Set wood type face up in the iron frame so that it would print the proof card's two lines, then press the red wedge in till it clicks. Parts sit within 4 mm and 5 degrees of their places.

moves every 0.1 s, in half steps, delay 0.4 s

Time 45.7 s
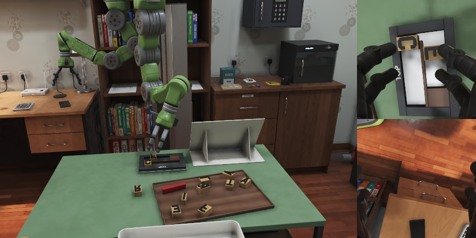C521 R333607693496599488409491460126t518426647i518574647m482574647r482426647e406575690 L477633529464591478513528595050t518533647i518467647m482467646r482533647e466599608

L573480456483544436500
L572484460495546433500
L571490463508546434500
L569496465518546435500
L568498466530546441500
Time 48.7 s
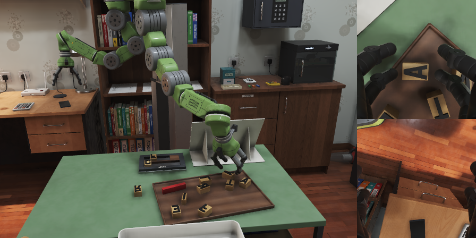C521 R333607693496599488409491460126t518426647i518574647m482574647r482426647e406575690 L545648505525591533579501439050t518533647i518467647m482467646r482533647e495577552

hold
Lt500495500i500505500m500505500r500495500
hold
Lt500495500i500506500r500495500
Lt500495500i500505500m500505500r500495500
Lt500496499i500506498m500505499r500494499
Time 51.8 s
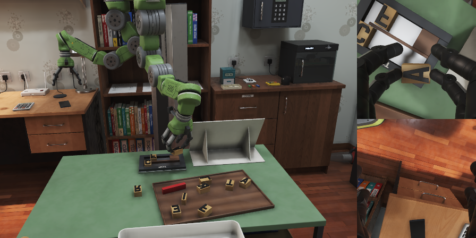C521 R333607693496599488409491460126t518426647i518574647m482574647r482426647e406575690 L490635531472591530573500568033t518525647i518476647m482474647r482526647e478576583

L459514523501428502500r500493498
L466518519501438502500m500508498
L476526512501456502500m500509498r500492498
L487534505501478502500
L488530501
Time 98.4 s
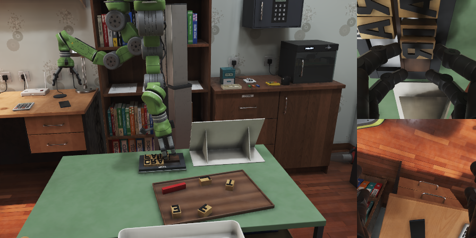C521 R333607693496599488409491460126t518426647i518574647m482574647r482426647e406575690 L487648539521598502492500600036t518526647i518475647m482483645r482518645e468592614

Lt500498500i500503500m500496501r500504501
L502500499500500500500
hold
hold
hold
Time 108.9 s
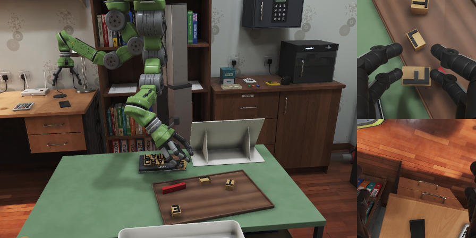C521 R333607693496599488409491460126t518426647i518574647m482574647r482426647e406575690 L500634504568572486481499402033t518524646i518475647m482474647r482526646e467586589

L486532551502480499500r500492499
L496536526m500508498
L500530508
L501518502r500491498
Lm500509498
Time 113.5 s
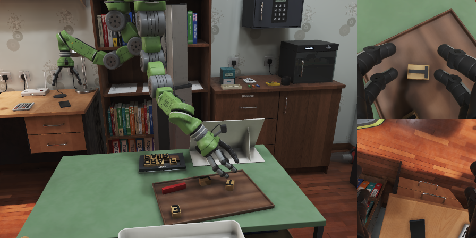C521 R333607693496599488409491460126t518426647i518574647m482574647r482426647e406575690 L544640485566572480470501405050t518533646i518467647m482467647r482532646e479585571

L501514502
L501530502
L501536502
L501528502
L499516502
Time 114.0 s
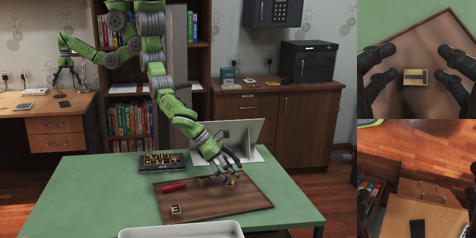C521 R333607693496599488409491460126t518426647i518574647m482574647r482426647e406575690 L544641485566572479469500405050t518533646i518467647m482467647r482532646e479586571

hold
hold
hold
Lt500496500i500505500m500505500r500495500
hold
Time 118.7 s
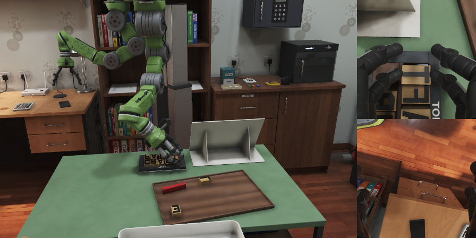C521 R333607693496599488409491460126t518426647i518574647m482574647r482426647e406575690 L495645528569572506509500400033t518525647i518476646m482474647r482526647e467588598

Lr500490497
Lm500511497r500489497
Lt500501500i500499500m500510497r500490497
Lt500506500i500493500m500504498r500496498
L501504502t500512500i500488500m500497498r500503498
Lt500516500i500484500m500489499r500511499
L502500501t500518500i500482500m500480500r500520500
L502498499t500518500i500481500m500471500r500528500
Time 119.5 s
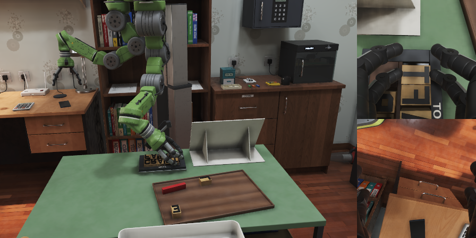C521 R333607693496599488409491460126t518426647i518574647m482574647r482426647e406575690 L495646528569572506508500400034t518525647i518475647m482474647r482526647e467589598

L502498499t500515500i500483500m500469499r500530499
L502490499m500474498r500517500
L502476501m500492500r500505501
L499460490m500503501r500497501
L499448471500502500500m500508502
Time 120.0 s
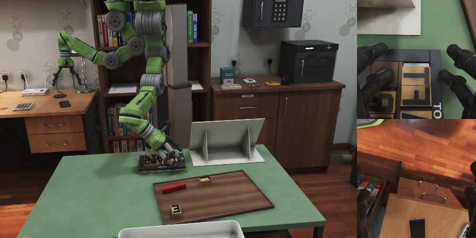C521 R333607693496599488409491460126t518426647i518574647m482574647r482426647e406575690 L495647528569572506508500400083t518550647i518451647m482452646r482548646e467589598

L499450442501512502500m500506501
L498462414501526502500
L497478400501542502500
L496488398499560502500e500500484
L499496407499570504500
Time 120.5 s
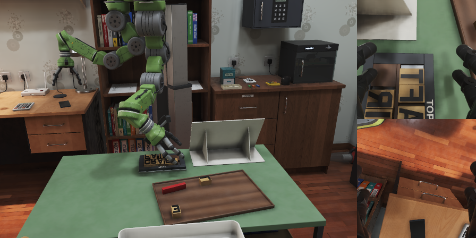C521 R333607693496599488409491460126t518426647i518574647m482574647r482426647e406575690 L495638524569572505507500400097t518556647i518443647m482441646r482557647e467586595

L500500419499576504500
L501504432499578504500
L501508440500578506500
L502512446499576504500
L501516450501572504500
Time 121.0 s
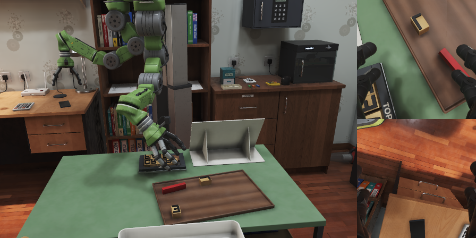C521 R333607693496599488409492460126t518426647i518574647m482574647r482426647e406575690 L494634498562574475461501408097t518556647i518443647m482443646r482557647e467586590

L501524465501556502500
L503532479499536502500
L502528493499518502500
hold
L501502502498502501500
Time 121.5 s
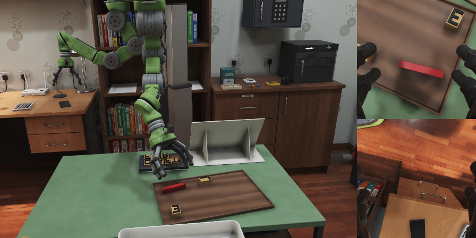C521 R333607693496599488409491460126t518426647i518574647m482574647r482426647e406575690 L493637482532577445413501450097t518556647i518443647m482443646r482557647e469588593

hold
hold
L501508502
L501524502500502500500
L500532500
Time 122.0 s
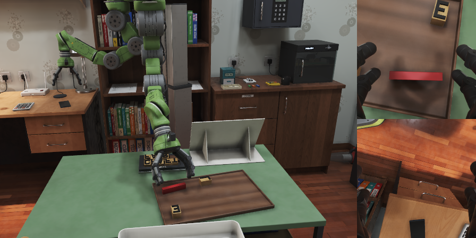C521 R333607693496599488409491460126t518426647i518574647m482574647r482426647e406575690 L493641480525577441408500461097t518556647i518443647m482443646r482557647e470589593

L501532502
L501520502
L501510502
hold
hold
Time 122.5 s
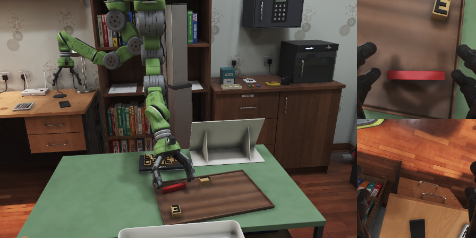C521 R333607693496599488409491460126t518426647i518574647m482574647r482426647e406575690 L493647480525577441408500462097t518556647i518443647m482443646r482557647e470590593

Lt500501500m500501500r500499500
Lt500497500i500504500m500505500r500495500
hold
Lt500496500i500505500m500505500r500495500
Lt500497500i500505500m500505500r500495500
Li500505500
Lt500498500
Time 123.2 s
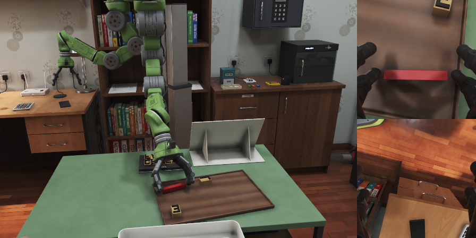C521 R333607693496599488409491460126t518426647i518574647m482574647r482426647e406575690 L493648480525577441408500462093t518554647i518446647m482447646r482553646e470590593

Lt500497500m500501500r500499500
Lt500498500i500505500m500506500r500494500
Lt500490500i500518499m500519499r500481499
Lt500481499i500530496m500532496r500468496
hold
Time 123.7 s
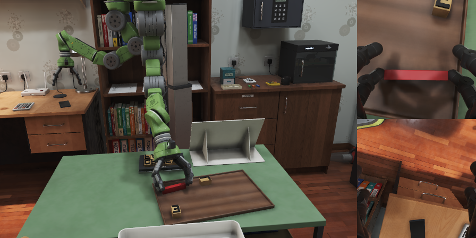C521 R333607693496599488409491460126t518426647i518574647m482574647r482426647e406575690 L493648480525577441408500462083t518550647i518451647m482450646r482550646e470590593

Lt500507500i500485501m500500501r500500501
L501486502
L501468502r500499500
L491452513500486500500m500502500
L477446531500462500500m500503500
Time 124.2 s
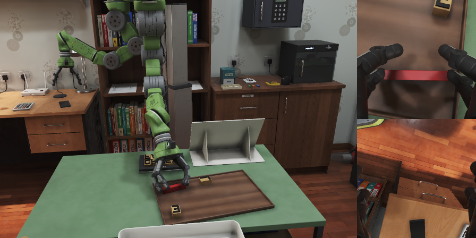C521 R333607693496599488409491460126t518426647i518574647m482574647r482426647e406575690 L493649480525577441408500462043t518535646i518475645m482451646r482549646e470590593

L461452549500440500500r500497500
L451464565500426500500m500504500
L444476579502420499500
L441484590502418499500r500496500
L438490595502422499500m500504499
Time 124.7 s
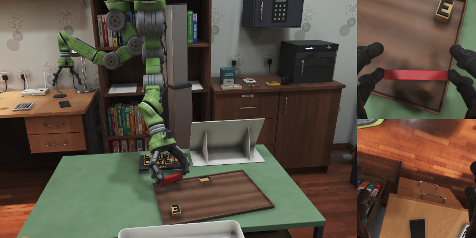C521 R333607693496599488409491460126t518426647i518574647m482574647r482426647e406575690 L489638486537577448419499441080t518548647i518452647m482450647r482550646e468588595

L437494599502428499500m500505499
L438500603502436499500r500495501
L440508604502444499500m500505500r500495500
L450518592502456501500
L463530572502468501500r500494500
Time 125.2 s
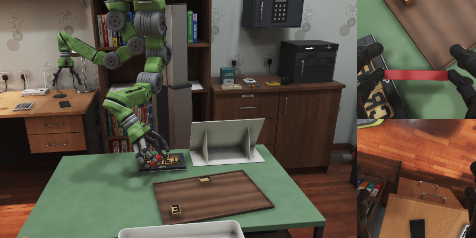C521 R333607693496599488409491460126t518426647i518574647m482574647r482426647e406575690 L472634512563577486479499402081t518548647i518452647m482451646r482550646e464585592

L479538545502480501500m500505501
L495540520m500506501r500494500
L510530506
L523516502
L524504504m500507500r500493500
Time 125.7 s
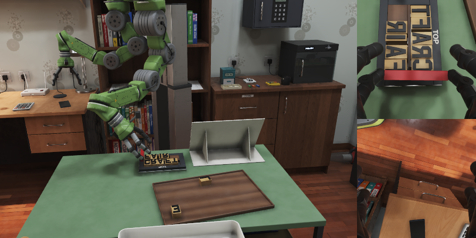C521 R333607693496599488409491460126t518426647i518574647m482574647r482426647e406575690 L462639530564577504508499400081t518548647i518452647m482450646r482550646e462583593

hold
hold
hold
L502500499
Lm500508501r500492501
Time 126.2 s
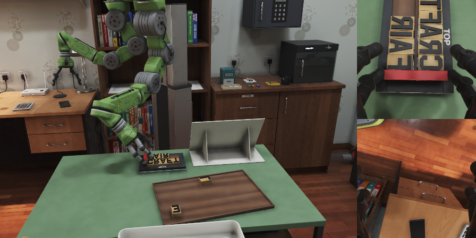C521 R333607693496599488409491460126t518426647i518574647m482574647r482426647e406575690 L465643531564577505509500400081t518548647i518452647m482451647r482549646e463586594

hold
hold
L502500501m500508500r500492500
L504504499m500509500
L504508499r500491500
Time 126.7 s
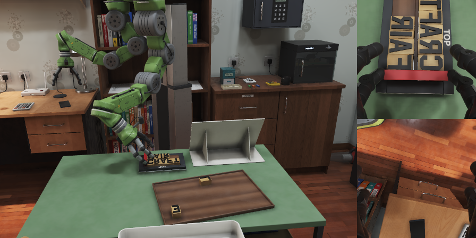C521 R333607693496599488409491460126t518426647i518574647m482574647r482426647e406575690 L465644531564577506509500400081t518548647i518452647m482451647r482549647e463586594

L502510499
L502510501m500509499
L502512501
L502510501m500510499r500491499
L502506501
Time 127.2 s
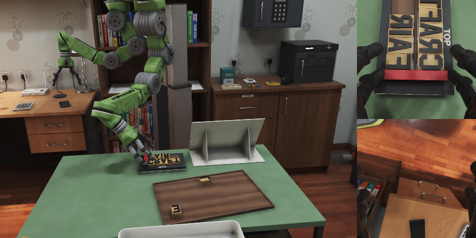C521 R333607693496599488409491460126t518426647i518574647m482574647r482426647e406575690 L466645530564577505509500400081t518548647i518452647m482451647r482549647e463586594

hold
L502502501
Lr500490500
Lt500504500i500496500m500507501r500494501
Lt500508500i500492500m500502502r500499502
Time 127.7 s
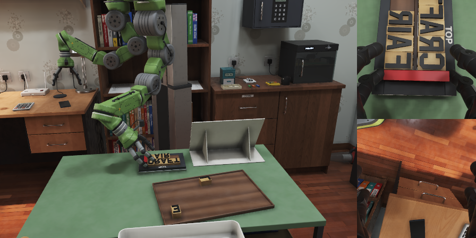C521 R333607693496599488409491460126t518426647i518574647m482574647r482426647e406575690 L466647531564577505509500400081t518548647i518452647m482451646r482549646e463587594

Li500493500m500500502r500500502
Lm500499501r500500501
Lm500498501r500500501
Lm500496500r500501500
Lm500495500r500502500
Lm500495500r500503500
L502502501m500494500r500503500
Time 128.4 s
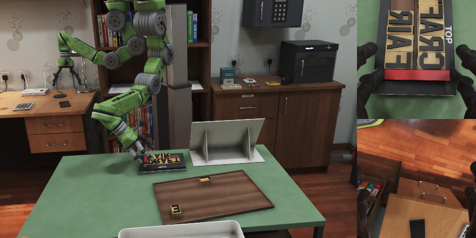C521 R333607693496599488409491460126t518426647i518574647m482574647r482426647e406575690 L466647531564577506509500400095t518556647i518444647m482450647r482551647e463587594

L502498501m500494499r500504499
L502492501m500494499r500504499
L502486499m500498499
L502484501r500501500
L502486501m500501500
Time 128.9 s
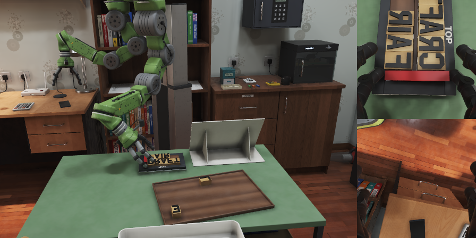C521 R333607693496599488409491460126t518426647i518574647m482574647r482426647e406575690 L466647531564577506509500400096t518556647i518444647m482445647r482554648e463587594

L502488501m500501500
hold
hold
hold
hold
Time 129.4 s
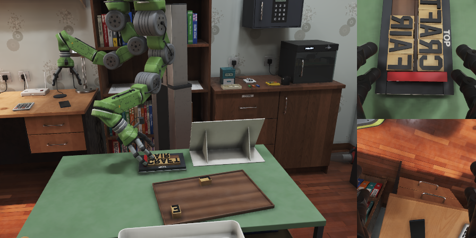C521 R333607693496599488409491460126t518426647i518574647m482574647r482426647e406575690 L466643531564577505509500400096t518556647i518444647m482443647r482556647e463586594

Lt500497500i500502500m500503500r500498500
Lt500491500i500508500m500509500r500492500
Lt500489500i500511500m500512500r500489500
Lt500491500i500511500m500512500r500489500
Lt500494500i500511500m500511500r500489500
Li500504500m500505500r500496500
Lt500496500i500505500m500505500r500495500
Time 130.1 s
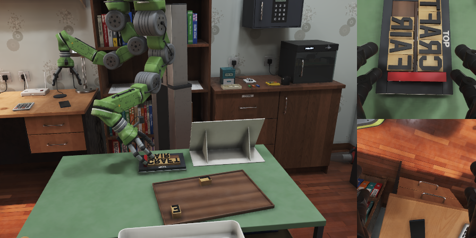C521 R333607693496599488409491460126t518426647i518574647m482574647r482426647e406575690 L466643531564577506509500400086t518550647i518449647m482449647r482552647e463586594

Lt500505500i500502500m500502500r500498500
Lt500494499i500517497m500516498r500483497
Lt500497500i500502500m500501500r500498500
Li500499500
Lt500498500r500506501
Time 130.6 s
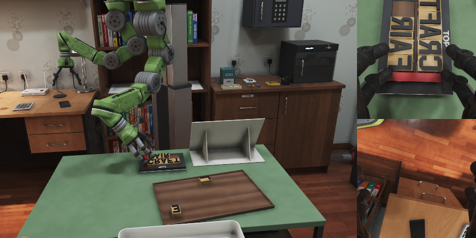C521 R333607693496599488409491460126t518426647i518574647m482574647r482426647e406575690 L466643531564577506509500400066t518542647i518460647m482461647r482541647e463586594

Lt500499500
L500502500
L500506500
L502510501
L502510501
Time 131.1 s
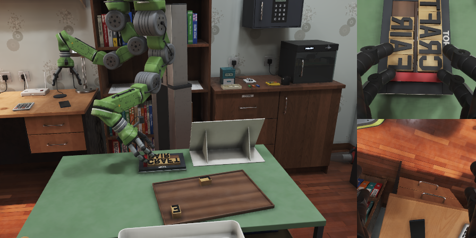C521 R333607693496599488409491460126t518426647i518574647m482574647r482426647e406575690 L466643531564577506509500400060t518539647i518463647m482463647r482538647e463586594

L502516501
L502518501
L502500499
Lm500501501
hold
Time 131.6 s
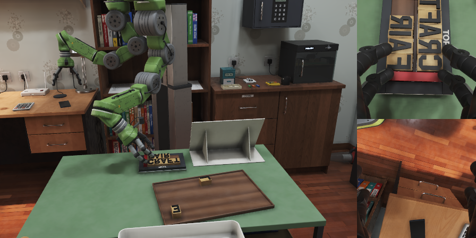C521 R333607693496599488409491460126t518426647i518574647m482574647r482426647e406575690 L466644530564577505509499400060t518538647i518462647m482461646r482537646e463586594

L502500501
hold
hold
L502500501m500501500r500501500
Re500498500 L502500501e501512502
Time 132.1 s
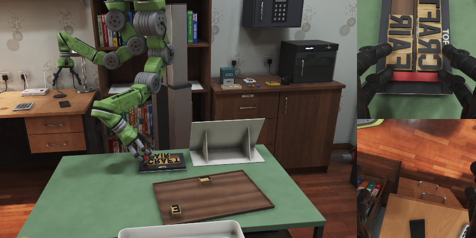C521 R333607693496599488409491460126t518426647i518574647m482574647r482426647e406575690 L466644530564577506509500400060t518538647i518462647m482461647r482537646e463586594

hold
hold
L502482501t500504500i500496500m500497500r500504500
L502462501t500509500i500490500m500490500r500509500
L506438500t500514500i500485500m500485500r500514500
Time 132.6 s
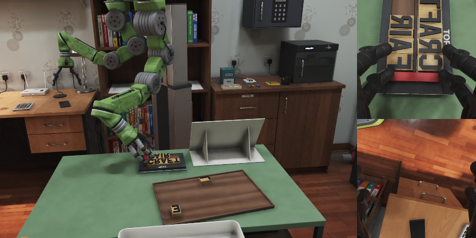C521 R333607693496599488409491460126t518426647i518574647m482574647r482426647e406575690 L466644531564577505509500400060t518538647i518462647m482462647r482538646e463588594

L515422502t500516500i500483500m500483500r500516500
L525412502r500512500
L533412502
L541424500501500498500
L531454500
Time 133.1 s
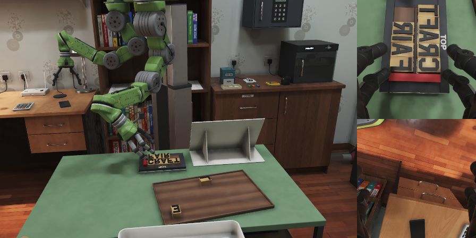C521 R333607693496599488409492460126t518426647i518574647m482574647r482426647e406574690 L467632531563577505509500400087t518552647i518449647m482449647r482551647e464582595

L515484500
L502502501501500498500
hold
L502500501500500500500
hold
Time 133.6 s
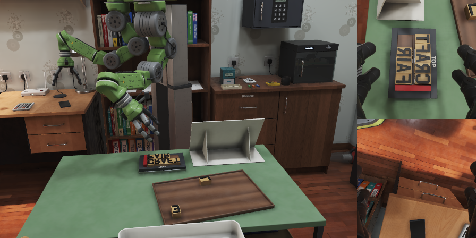C521 R333607693496599488409491460126t518426647i518574647m482574647r482426647e406574690 L472618530563578504508499400099t518558647i518442647m482443647r482558647e465574597

hold
L498500494
L502500501
L503498503
hold
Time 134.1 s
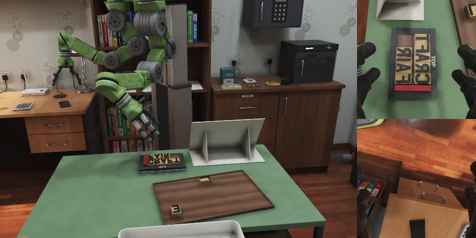C521 R333607693496599488409492460126t518426647i518574647m482574647r482426647e406574690 L472619530563577504508499400099t518558647i518442647m482443647r482558647e465574597

hold
hold
L494500485
L485500467
L480498456
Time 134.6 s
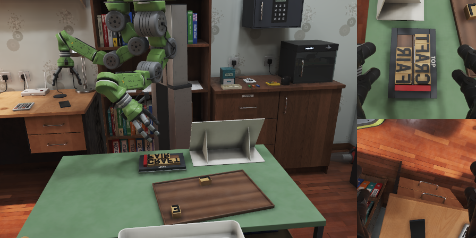C521 R333607693496599488409492460126t518426647i518574647m482574647r482426647e406574690 L472619530563577504508499400099t518558647i518442647m482443647r482558647e465574597

L478500454
L477500452
L478498454
L482498463
L489498474
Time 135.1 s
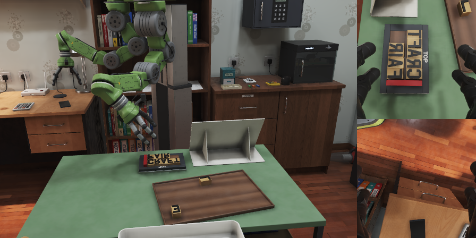C521 R333607693496599488409492460126t518426647i518574647m482574647r482426647e406574690 L467619521564577505508500400099t518558647i518442647m482443647r482558647e461574588

L495498487
hold
hold
hold
hold
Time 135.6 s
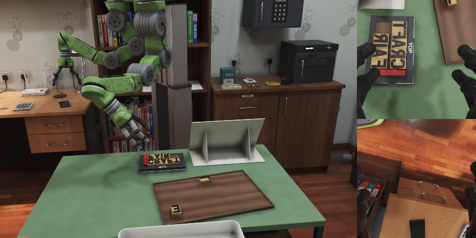C521 R333607693496599488409492460126t518426647i518574647m482574647r482426647e406574690 L464619513563577505508500400099t518558647i518442647m482443647r482558647e457573580

hold
hold
hold
hold
hold
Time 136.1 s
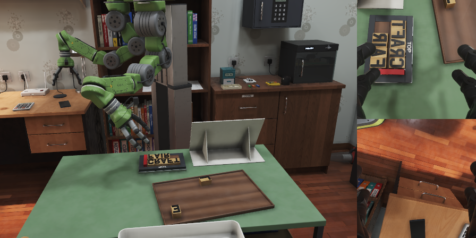C521 R333607693496599488409492460126t518426647i518574647m482574647r482426647e406574690 L464619513563577505508499400099t518558647i518442647m482443647r482558647e457573580

hold
hold
hold
hold
hold
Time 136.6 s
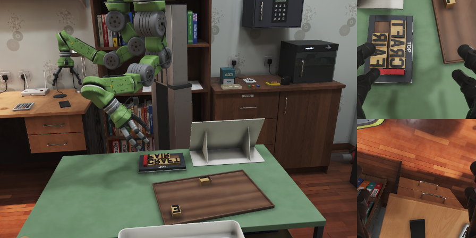C521 R333607693496599488409492460126t518426647i518574647m482574647r482426647e406574690 L464619513563577505508499400099t518558647i518442647m482443647r482558647e457573580

done
